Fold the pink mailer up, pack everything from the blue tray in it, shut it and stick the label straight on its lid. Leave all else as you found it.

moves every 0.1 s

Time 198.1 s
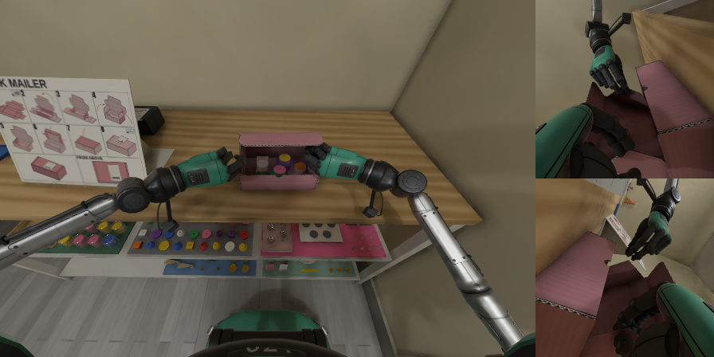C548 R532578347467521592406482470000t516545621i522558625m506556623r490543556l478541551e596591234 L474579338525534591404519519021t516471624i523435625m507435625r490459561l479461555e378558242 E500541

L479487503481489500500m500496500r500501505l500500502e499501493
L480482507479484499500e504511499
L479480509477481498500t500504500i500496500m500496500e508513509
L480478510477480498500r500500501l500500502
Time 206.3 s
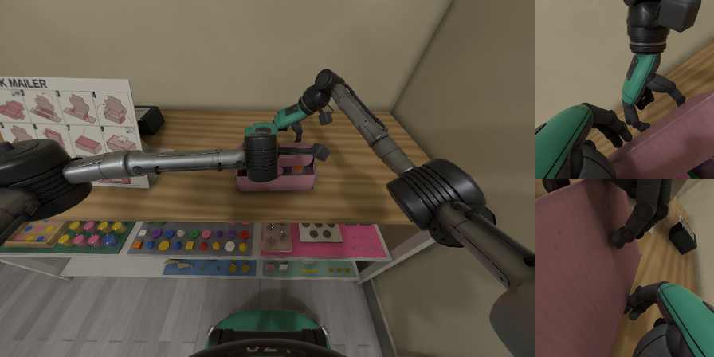C548 R515591376501599516400500504068t515505624i524588625m506588625r490540566l479539560e567557295 L501579346499591541502541409051t515488624i524422625m506421626r490460565l478461558e416546293 E500541

L500510496497499500500t500490499i500503500r500500498l501500499
L500508496489500500500t500493500i500501500m500501499r500500498l501500499
L500508495482500500500t500499500i500498500m500498500r500501500l500500501
L499508495478500500500t500505500i500494500m500496501r500500502
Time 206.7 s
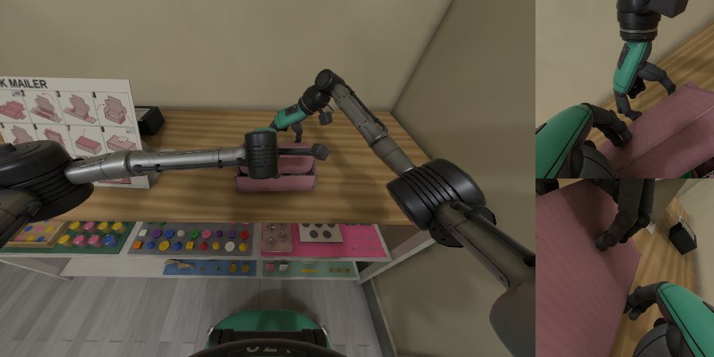C548 R515591376501599516400500504068t515505624i524588625m506588625r490540566l479539560e567557295 L501582344500596528502528404051t515487624i524421625m506419625r490460564l479461558e416546294 E500541

L500509496476500500500t500502500i500497500m500498501
L500509496479500500500t500503500i500495500m500497501e505498503
Ri501500500 L500508496484500499500t500502500i500497500m500496500
L500507496488500499500
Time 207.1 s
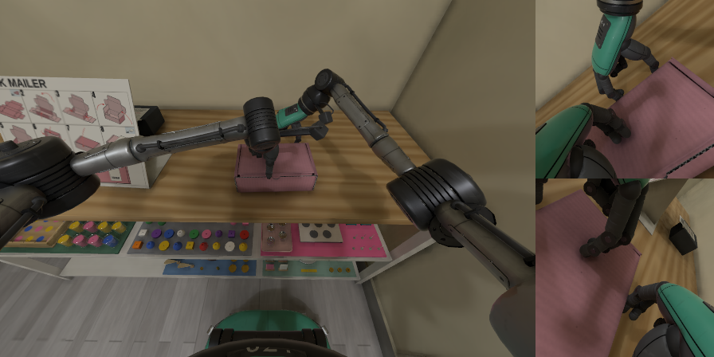C548 R515591376501599516400500503068t515505624i525588625m506588625r490540566l479539560e567557295 L500586341500600499503499400061t515491624i524416625m507414625r490460566l479461560e418546294 E500541

Ri500500501 L500507496491500500500
Ri499500500 L500504498
Ri499500500 L500504499498500500500m500502501
Li500501500m499504501
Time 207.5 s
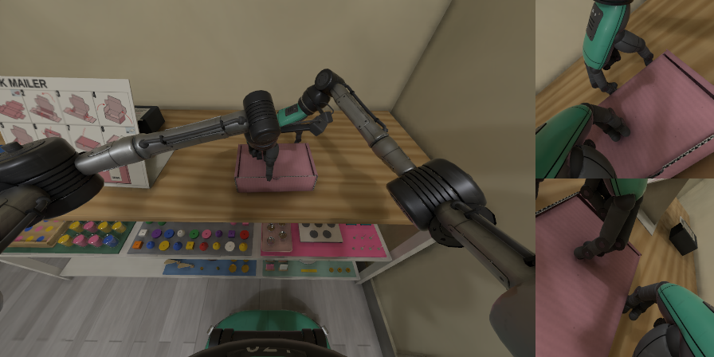C548 R515591376501599516400500503068t515505624i524588626m506588625r490540566l479539560e567557295 L501587340500600492502492400063t515491624i524414625m506412625r490460566l479461560e419546295 E500541

L500504499
Lm500505501
Li500501500m500505501
R501496501500500501500t500502500i500498500m500498500 L499501498499501500500t500499500i500502500m500504501
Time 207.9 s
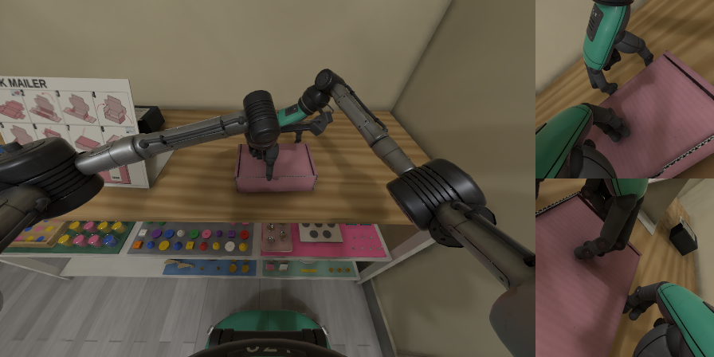C548 R515591376501599516400500503068t515505624i524588626m506588625r490540566l479539560e567557295 L501587340500600492502492400063t515491624i524415625m506412625r490460566l479461560e419546295 E500541

R504480505500501504500t500506500 L496486495500505499500t500497500m500502500
R509464508500502508500t501512500i499495500m500495500r500500498l500500498 L491470493502509498500t501490500i500505500m500504500r500500498l500500499
R517460504500503515500t501521499i499491500m500490499r500500497 L485470489506516497500t501481498i499509499m500507498r500500497l500500497
R524466499501504521500t500502500i500496500m500496500r500500501l500500501e526507491 L481481484508522497500t501480497i499511499m500509498l501500497e459493479
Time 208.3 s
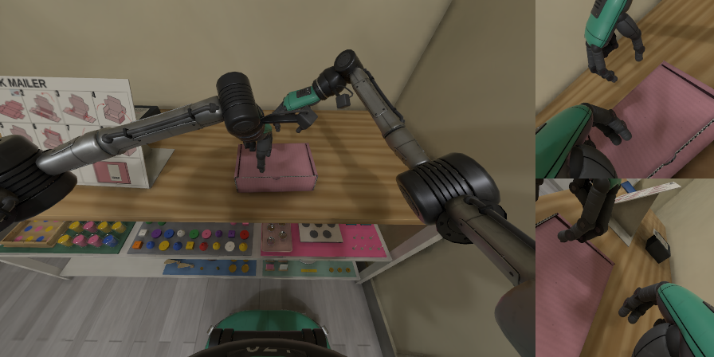C548 R520577378484597517402483507045t516521624i523581626m506580625r490540564l479539558e570554295 L496577336502600498483498401042t516478624i523423625m506419624r490460564l478461558e411543292 E500541

R529473495501505524500t499499500i501495500m500495500r500500502 L479487482509524497500t500501500i500502500m500503500r500500502l500500501
R532480492501506525500t499500500i500498500r500500502l500500501 L479489483509525497500t499506502i501501501m500503502
R535489487500506525500t501514498i500493499m500494499r500500498l500500498 L478490483509525496500i501500501m500503502
R538497483500505525500t500503500i500496500m500497500r499500500l500499500 L476491483509525496500t500499500i500504500
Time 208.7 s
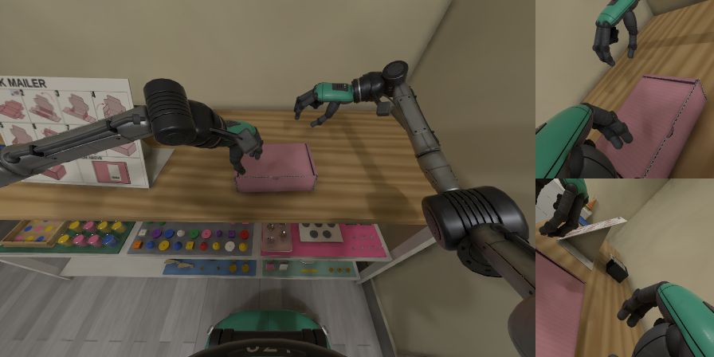C548 R533568374452585521415449514037t515525623i523576625m506576624r490540565l479539558e582563287 L487572329509599510449513415041t515481625i524425625m506424626r490460566l478461559e392542278 E500541

R539502480501505525500t500501501i500495500m500496501r500500501l500500501 L473494483508525497500t500497500i500504500m500506500
R540504478501505525500t499499501i500496500m500497501r500500501 L471497483508525497500t501493499m500503499r500500499
R540505478500505525500i500495500m500496500 L468499482508525496500t501485497i499506499m500507498r500500497l501500498
R537505480500505523500i500495500m500495500 L465501482508525496500t500497500i500504500m500504500r499500500l501500500
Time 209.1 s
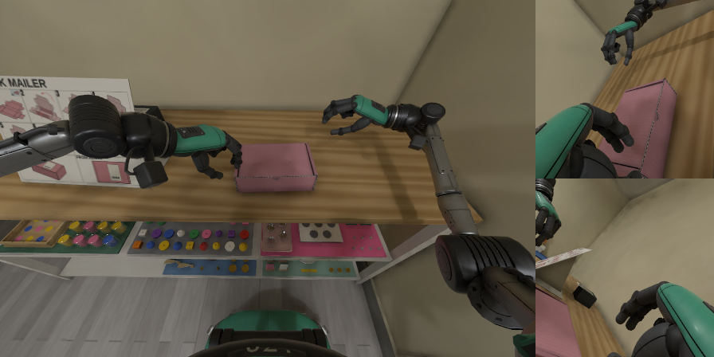C548 R549568365427562527440422518033t515524624i524571625m506572625r490540566l478539560e588577273 L474571321519597517422525442024t516470623i523431625m506430624r490460565l479461558e377538256 E500541

R523504487500503514500t501507499m500496499r500500499l501500499 L465502483508523496500t499500501i500504501m500504501r500500501
R507502495500501505500t500501500m500499500r500501500l501500500 L466502485508522496500t499504501i500499500m500499500l500500501
Rt501505499i500497499m500497499l500500499 L466503487508522496500t500492498i500504499m500504498r500500499l500500499
Rt500497500i500501500m500499500r500500501l500499500 L466503487507522496500t500498500i500503500m500504500r499500500l500500501
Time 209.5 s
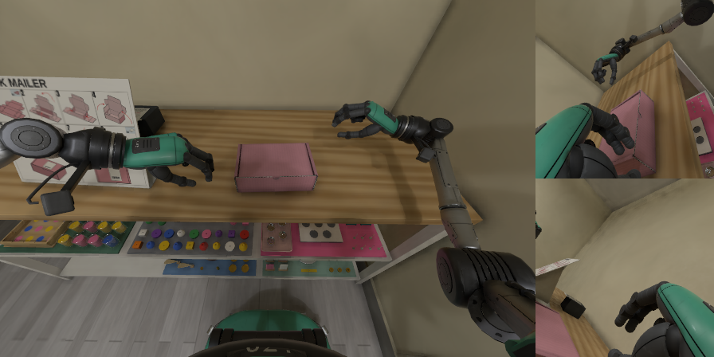C548 R553569363422556529448417519025t515528624i524567625m506569625r490541566l479539559e589581269 L460571315531593522410536474020t515469623i523434625m506433624r490460565l479461559e372531236 E500541

Ri500501500 L466503485507523497500t500498501m500503501r500500501
L465503484508525496500t500500501i500503500m500503501r500500501l500500501
L472501487507520496500m500501500
Rl500501500 L486500494503510498500t501489497i499507498m500506498r500500498l500500498
